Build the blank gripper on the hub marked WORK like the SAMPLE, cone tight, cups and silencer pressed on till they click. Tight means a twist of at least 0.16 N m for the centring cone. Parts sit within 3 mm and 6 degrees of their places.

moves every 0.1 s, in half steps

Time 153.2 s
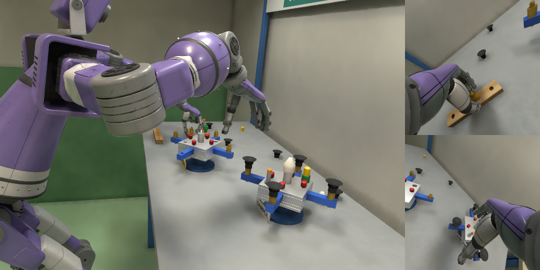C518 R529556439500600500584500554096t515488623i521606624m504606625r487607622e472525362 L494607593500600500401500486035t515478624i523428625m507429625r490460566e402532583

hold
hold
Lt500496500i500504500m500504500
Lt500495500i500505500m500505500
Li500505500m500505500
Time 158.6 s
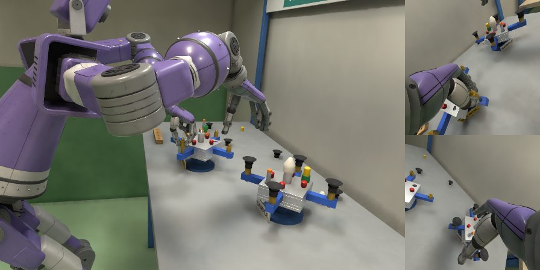C518 R529556439500600500584500554096t515488623i521606624m504606625r487607622e472525362 L488587490502600500400502491010t515467624i524442626m506443625r490457556e438513555

L500512500
L500512500
L500512500
L500510500
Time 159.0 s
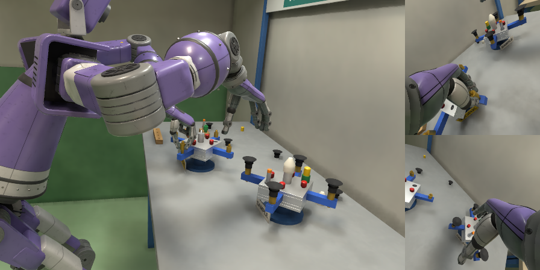C518 R529556439500600500584500554096t515488623i521606624m504606625r487607622e472525362 L488589489502600500400502491010t515467624i524442626m506443625r490457556e439515555

L500510500
L500512500
L500512500
L502512500e503500495
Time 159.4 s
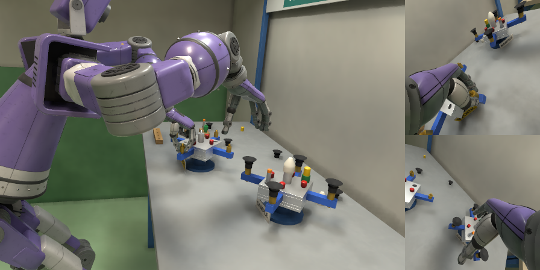C518 R529556439500600500584500554096t515488623i521606624m504606625r487607622e472525362 L488592490502600500400502491010t515467624i524442626m506443625r490457556e439517555

L502510500e503500495
L500508500
L500504500502500500500
R500500500 L500500500500500500500
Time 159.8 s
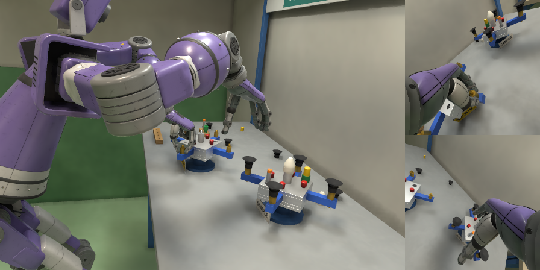C518 R529556439500600500584500554096t515488623i521606624m504606625r487607622e472525362 L488593489503600501400503491010t515467624i524442626m506443625r490457556e440517554

hold
hold
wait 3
Lt500488496i499507497m500504498
Lt500496499i500503499m500502499
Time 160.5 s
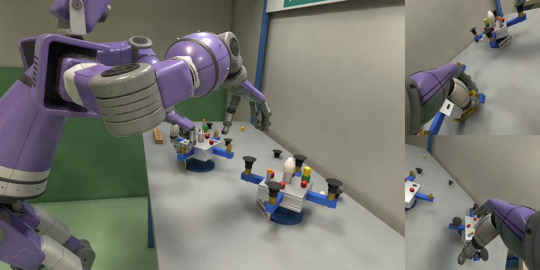C518 R529556439500600500584500554096t515488623i521606624m504606625r487607622e472525362 L488593489502600501400502491010t515467624i524442626m507443625r490457556e440517554

Lt500501500i500499500m500499500
Lt500501500i499498500
Lt500501500i499498500m500498500
Lt500502500i500498500m500497500
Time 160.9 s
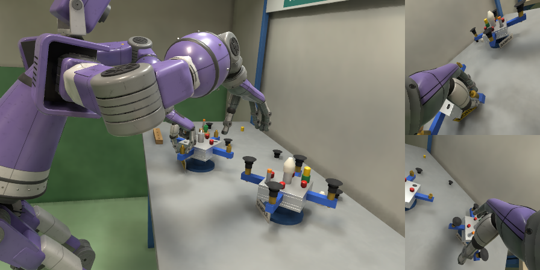C518 R529556439500600500584500554096t515488623i521606624m504606625r487607622e472525362 L488593489502600500400502491014t515470625i523440626m506442625r490457556e440517554

Lt500505500i500494500m500493500r500500501
Lt500508500i500491500m500489500r500501505
Lt500505500r500503506
Lt500502500r500502507
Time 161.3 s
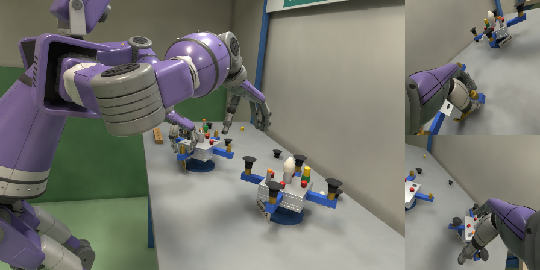C518 R529556439500600500584500554096t515488623i521606624m504606625r487607622e472525362 L488593489502600500400502491030t515476625i523431626m507432625r490459560e440517554

Li500499500r500501505
hold
Lr500500502
L498490500
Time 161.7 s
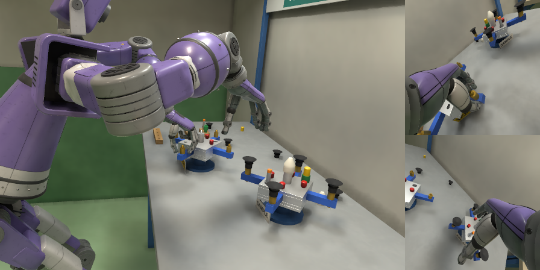C518 R529556439500600500584500554096t515488623i521606624m504606625r487607622e472525362 L488593489502600500400502491031t515476625i523430626m507430625r490460566e440517554

L498480500
L498464502
L498452502
L493454519t500499500
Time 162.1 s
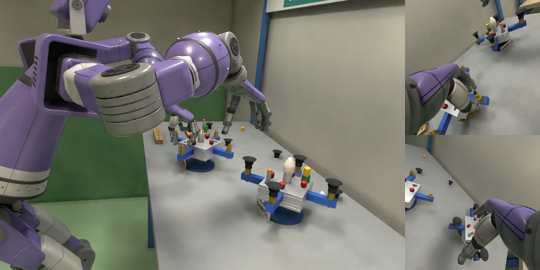C518 R529556439500600500584500554096t515488623i521606624m504606625r487607622e472525362 L488584490503600500400503491031t515476625i523430626m507430625r490460566e438513555

L487464543e463466531
L478474569500502502500e442476553
L471478588e423486569
L467486601500504500500e406494576
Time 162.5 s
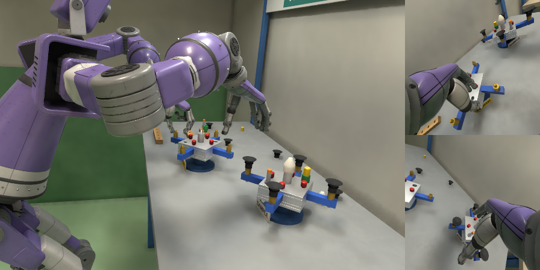C518 R529556439500600500584500554096t515488623i521606624m504606625r487607622e472525362 L483579506502600501400502492030t515475625i523430626m507430625r490460566e426508566

L468490605e397492569
L466494606500502502500
L466496606500502502500
L468496605e392508542
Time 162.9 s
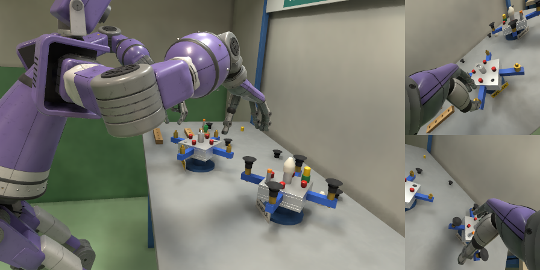C518 R529556439500600500584500554096t515488623i521606624m504606625r487607622e472525362 L476578529502600501400502495030t515475625i523430626m507430625r490460566e403508579

L467500608500502502500e394508531
L466500606e398514522
L467502608500502502500e403520515
L466502606500504502500e410518508
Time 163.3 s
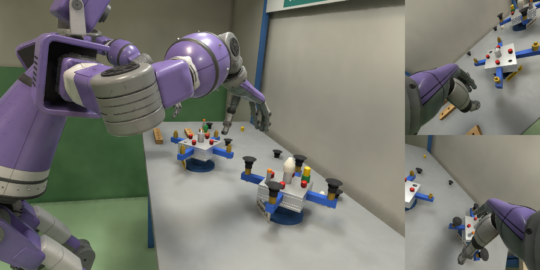C518 R529556439500600500584500554096t515488623i521606624m504606625r487607622e472525362 L468578552501600500400501496030t515475625i523430626m507430625r490460566e381512585

L468500607e418528505
L468504605e427534501
L468504607502502500500
L466504606502504500500
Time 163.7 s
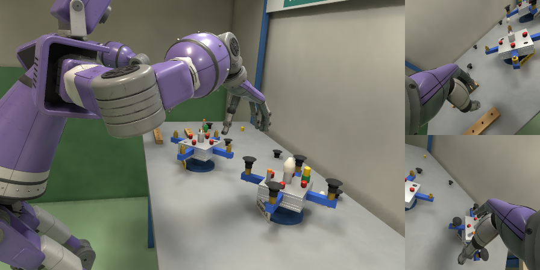C518 R529556439500600500584500554096t515488623i521606624m504606625r487607622e472526362 L461578574502600500400502498030t515475625i523430626m507430625r490460566e365518585

L468502605
L470506593500502502500
L475506578500502502500
L484504556
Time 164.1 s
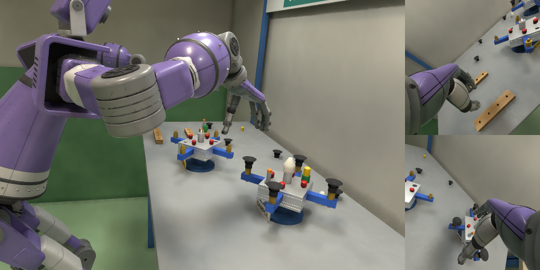C518 R529556439500600500584500554096t515488623i521606624m504606625r487607622e472525362 L455579593501600500400501499030t515475625i523430626m507430625r490460566e358522584

L490502532
L497500515
L499500504
hold
L500500500
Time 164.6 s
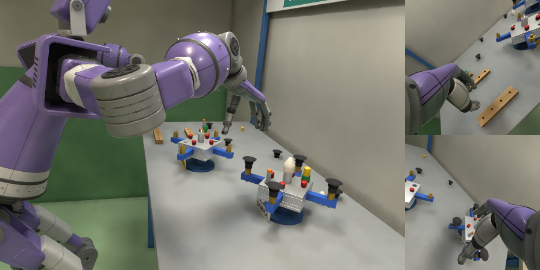C518 R529556439500600500584500554096t515488623i521606624m504606625r487607622e472525362 L454580595501600500400501500030t515475625i523430626m507430625r490460566e358522584

hold
B502502492
B507506477
B513511459
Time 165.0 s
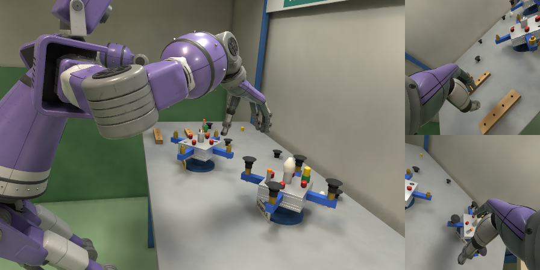C518 R529556435500600500587500550096t515488623i521606624m504606625r487607622e470525361 L461579594501600501400501504030t515475625i523430626m507430625r490460566e362522586

B517514446
B521516435
B522517432
B521516433
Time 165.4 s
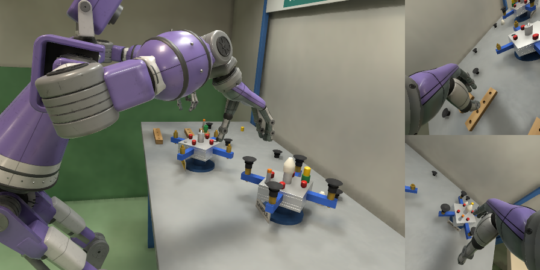C518 R526556419500600500594500533096t515488623i521606624m504606625r487607622e455525358 L490580589501600500403501523030t515475625i523430626m507430625r490460566e389522599

B518514441
B514512454
B509508471
B504503487
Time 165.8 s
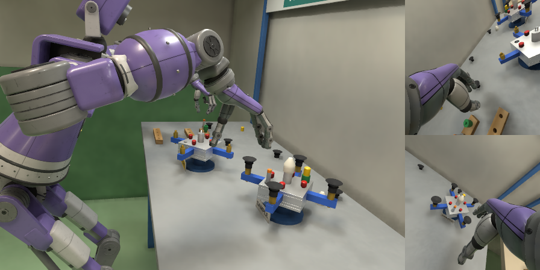C518 R523556410500600500598500522096t515488623i521606624m504606625r487607622e443525357 L506580583501600500406501534030t515475625i523430626m507430625r490460566e411522605

hold
hold
hold
hold
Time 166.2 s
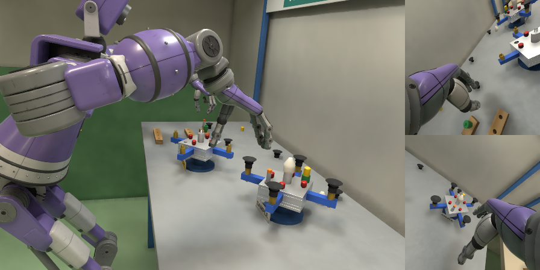C518 R523556409500600500598500521096t515488623i521606624m504606625r487607622e443525357 L507579582501600500406501534030t515475625i523430626m507430625r490460566e412522605

hold
hold
hold
L500500510
L502502524
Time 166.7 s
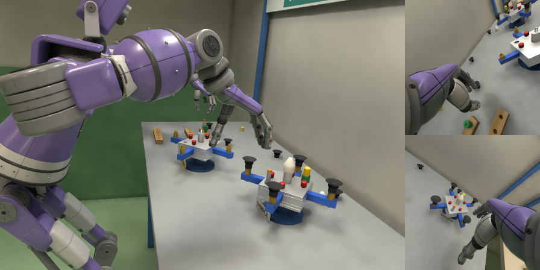C518 R523556409500600500598500521096t515488623i521606624m504606625r487607622e443525357 L507580582501600500406501534030t515475625i523430626m507430625r490460566e412522605

L502506544
L503510562500502500500
L503514585
L506520599500502502500
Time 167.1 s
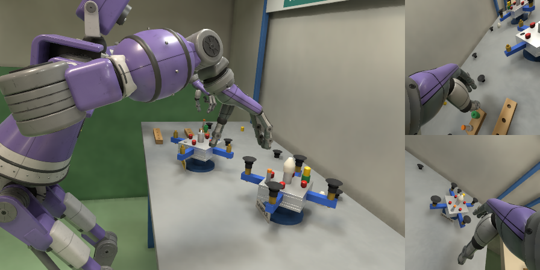C518 R523556409500600500598500521096t515488623i521606624m504606625r487607622e443525357 L507581596501600500406501535030t515475625i523430626m507430625r490460566e412524605

L506530603500502502500
L507540594
L503550575502502500500e536514496
L503556550e533512494
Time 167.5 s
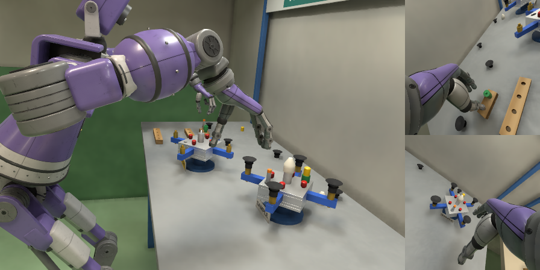C518 R523556409500600500598500521096t515488623i521606624m504606625r487607622e443526357 L508590615500600499407500536030t515475625i523430626m507430625r490460566e419526604

L500554524
L499550508
L500538502
L500526500
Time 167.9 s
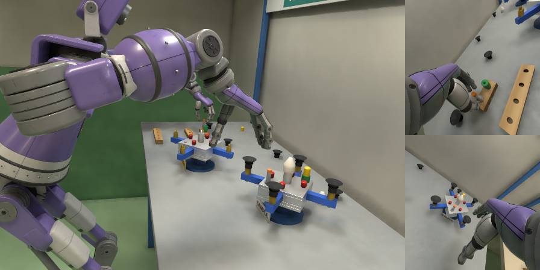C518 R523556409500600500598500521096t515488623i521606624m504606625r487607622e443525357 L509600619500600500407500537030t515475625i523430626m507430625r490460566e423530603

L500512500
hold
hold
hold
Lt500494500i500506500m500504501
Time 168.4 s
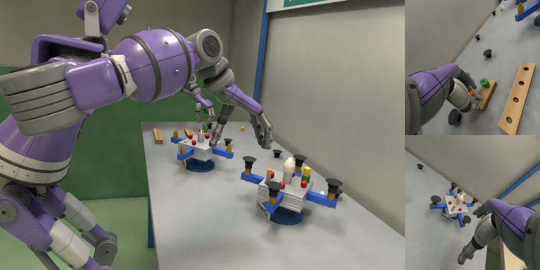C518 R523556409500600500598500521096t515488623i521606624m504606625r487607622e443525357 L509602619500600500407500537030t515475625i523431626m507430625r490460566e423530603

hold
Lt500494500i500506500m500505500
Lt500495500i500506500m500506500
Lt500495500i500506500m500506500
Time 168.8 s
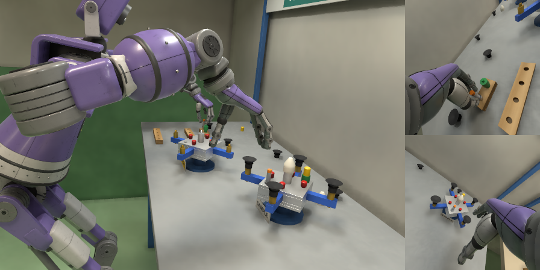C518 R523556409500600500598500521096t515488623i521606624m504606625r487607622e443525357 L509602619500600500407500537014t515467625i524439626m507437626r490460566e423530603

Lt500495500i500506500m500506500
Lt500495500i500507500m500506500
Lt500495500i500507500m500506500
Lt500499499i500502499m500506499
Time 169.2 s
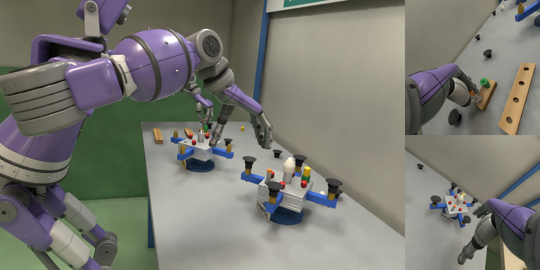C518 R523556409500600500598500521096t515488623i521606624m504606625r487607622e443525357 L509601619500600500407500537005t515464625i524445627m507444626r490460566e423530603

Lt501494498i499504498m500502498
L500496500t501488496i499505498m499503498r500500498
L500486500t502482494i498507497m499505497r500500497
L500468498i498508497m499507497r500500497
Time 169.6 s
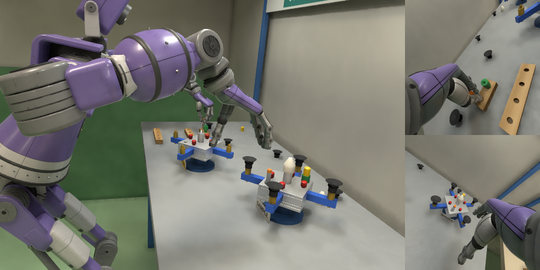C518 R523556409500600500598500521096t515488623i521606624m504606625r487607622e443525357 L509600619500600500407500537002t515462624i524446626m506444626r490460564e422530603

L499448496500502500500i498508497m500508496r500500497
L497428484500504500500t502486495r500500497
L494416465500508500500r500500497
L490416443500514500500
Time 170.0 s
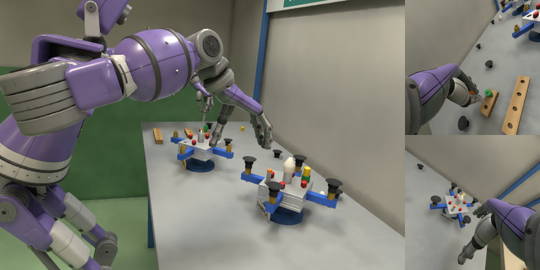C518 R523556409500600500598500521096t515488623i521606624m504606625r487607622e443525357 L508584613501600501409500541002t515462624i524447626m506444626r490460560e418526604

L487426425498518502500r500499497e472476505
L484438413498520502500e478480502
L485444405498522500500e480486500
L482456402498522500500t501486495r500499498e487490498
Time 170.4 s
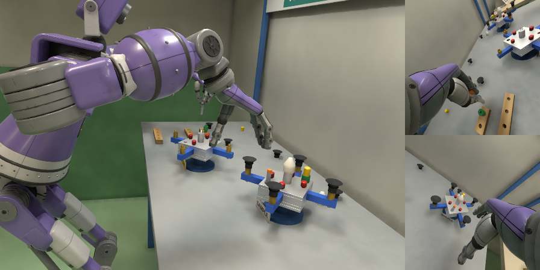C518 R523556409500600500598500521096t515488623i521606624m504606625r487607622e442525357 L504571595501600500416500554001t515462624i524447626m506444626r490459557e412522605

L482462398498524500500e492490499
L482468398500524500500
L481470396500524500500
L481476394498524502500
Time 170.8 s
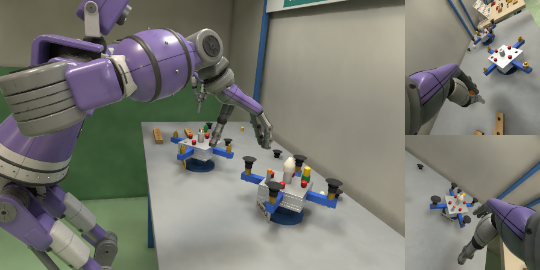C518 R523556409500600500598500521096t515488623i521606624m504606625r487607622e443526357 L500564573501600501426500568001t515462624i524447626m506444626r490458556e412520605

L481482396498524502500
L483486393498524500500e527480493
L481490394498524500500
L481492392498526500500
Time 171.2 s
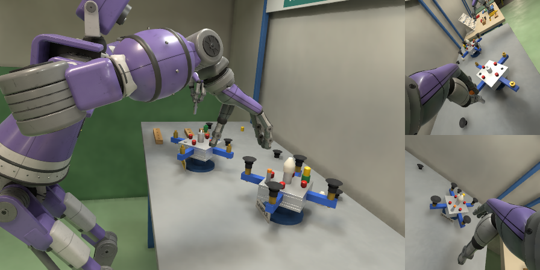C518 R523556409500600500598500521096t515488623i521606624m504606625r487607622e443525357 L496561550500600501439499580001t515462624i524447625m506444626r490458556e417516604

L481498392498526500500
L481504392498524500500e552480483
L481510394498524500500e557476478
L482520398498524500500e561480475
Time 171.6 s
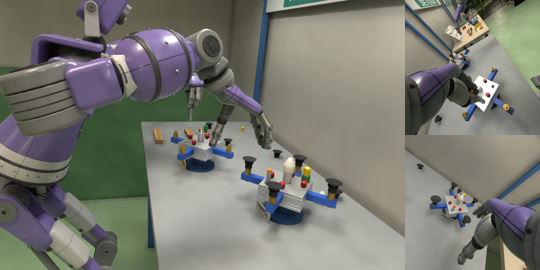C518 R523556409500600500598500521096t515488623i521606624m504606625r487607622e443525357 L492563527500600500455500589001t515462624i524447625m506444626r490458556e428512600

L482530402498522500500e562486473
L486542421500518500500
L491552449500512500500
L495548474498506498500
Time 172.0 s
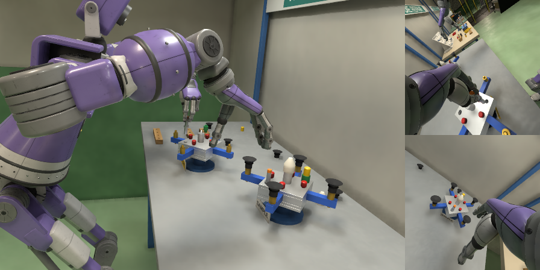C518 R523556409500600500598500521096t515488623i521606624m504606625r487607622e443526357 L490572512500600501466499594001t515462624i524447625m506444626r490458556e440511595

L499536492
L500520500
L500508500500500500500
L500502500
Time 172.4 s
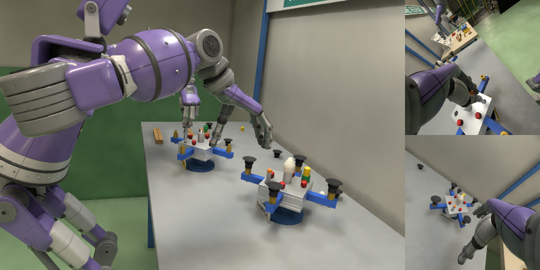C518 R523556409500600500598500521096t515488623i521606624m504606625r487607622e443526357 L489576512500600500466500594001t515462624i524447625m506444626r490458556e441513594

hold
hold
L498500500497500496500
L496500501490500490500
L494504503490500490500
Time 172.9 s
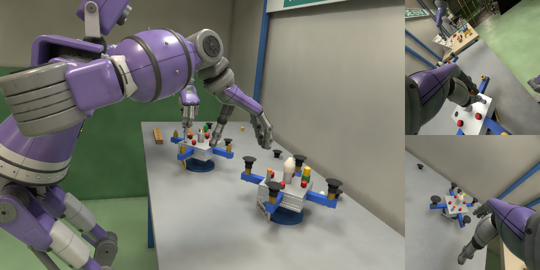C518 R523556409500600500598500521096t515488623i521606624m504606625r487607622e443526357 L489576512503600497466504594001t515462624i524447625m506444626r490458556e439514596

L496508503
L500510500498500498500
L502510500
L500512500
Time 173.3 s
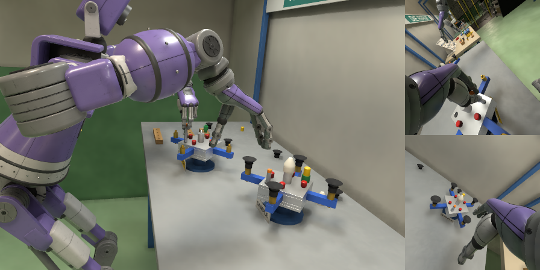C518 R523556409500600500598500521096t515488623i521606624m504606625r487607622e443526357 L489578512506600494467508594001t515462624i524447625m506444626r490458556e438516597

L500512500
L500512500e504496497
L500510500t500487495m499509495r500499500
L500510500
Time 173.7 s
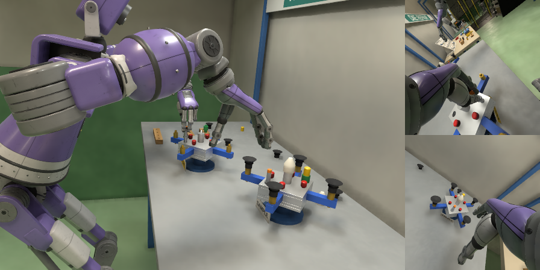C518 R523556409500600500598500521096t515488623i521606624m504606625r487607622e443525357 L489580512506600494467508594001t515462624i524447625m506444625r490458556e438516597

L500512500
L500512500
L500512500
L500510500
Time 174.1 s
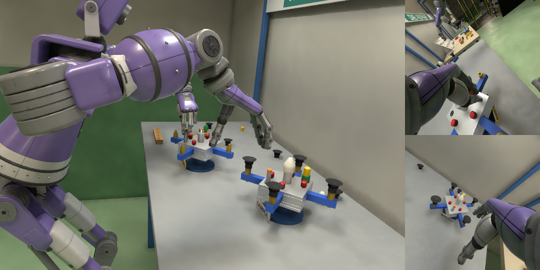C518 R523556409500600500598500521096t515488623i521606624m504606625r487607622e443525357 L489583512506600494467508594001t515462624i524447625m506444625r490457556e439517596

L500510500
L500508500
hold
hold
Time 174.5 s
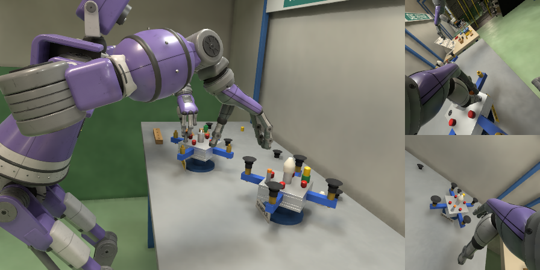C518 R523556409500600500598500521096t515488623i521606624m504606625r487607622e443525357 L489585512506600494466508594001t515462624i524447625m506444625r490457556e439518596

hold
L500500500t500493498i499503499m500504498
Lt500499500i500501500m500501500
Lt500501500i500499500m500499500
Lt500501500i500498500m500499500
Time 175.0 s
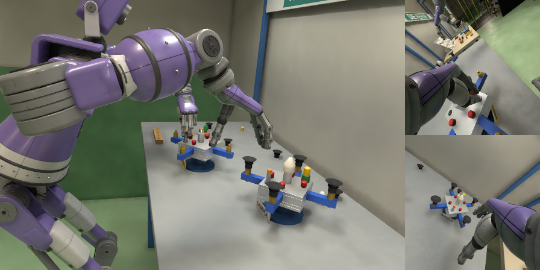C518 R523556409500600500598500521096t515488623i521606624m504606625r487607622e443525357 L489585512506600494466508594004t515463624i524447626m506443626r490457556e439518596

Lt500502499m500498499
Lt500503500i500497500m500498500
Lt500508500i500488500m500491500r500501504
Lt500513500i499483499m500486500r500501505
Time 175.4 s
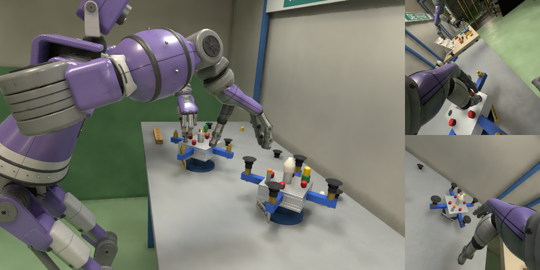C518 R523556409500600500598500521096t515488623i521606624m504606625r487607622e443525357 L489585512506600494467508594013t515467624i524441626m506438625r490457557e439518596

Lt500512500i499485500m500488500r500501505
Lr500501505
Li500498500m501498500r500501505
Lr500501504
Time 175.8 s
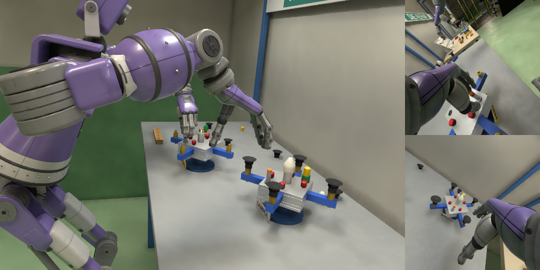C518 R523556409500600500598500521096t515488623i521606624m504606625r487607622e443525357 L489585512506600494467508594037t514479624i523427626m506427625r490459564e439518596

hold
hold
L500496500
L498486502
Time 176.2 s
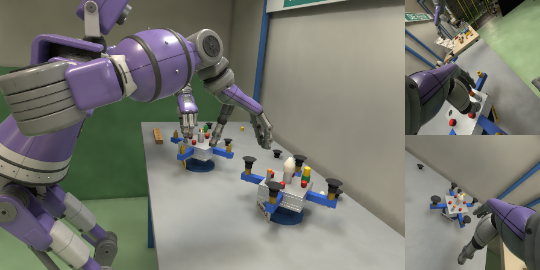C518 R523556409500600500598500521096t515488623i521606624m504606625r487607622e443525357 L489584512506600494467508594037t514479624i524427625m507427625r490460566e439518596

L499470504
L499454508500498500500
L505446526500492502500
L511450551502486502500
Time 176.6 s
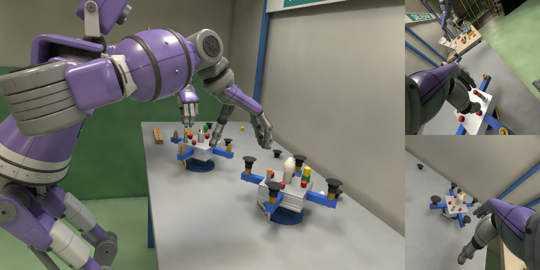C518 R523556409500600500598500521096t515488623i521606624m504606625r487607622e443525357 L490574516506600495463507592037t514479624i524427625m507427625r490460566e435516598

L518462576502478502500e445494520
L521474594500472502500e437504522
L525486603500470502500e438510519
L525496605502470502500
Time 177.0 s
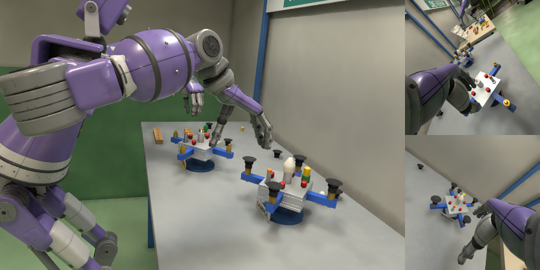C518 R523556409500600500598500521096t515488623i521606624m504606625r487607622e443525357 L494569536506600496445506583037t514479624i524427625m507427625r490460566e422516602

L527504605503468504500
L527510605503468504500
L525514605503470504500
L525518607502470502500
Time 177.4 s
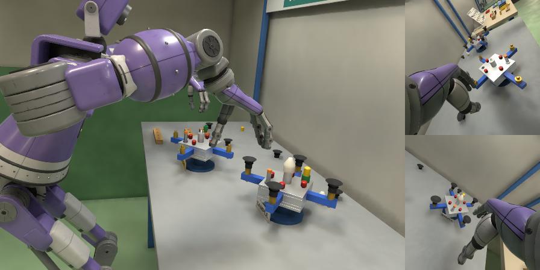C518 R523556409500600500598500521096t515488623i521606624m504606625r487607622e443526357 L499572559504600498427504569037t514479624i524427625m507427625r490460566e414520605

L524522601502470502500
L526526601502468502500e490506500
L526530601502468502500e496502499
L524532601502470502500e504502499
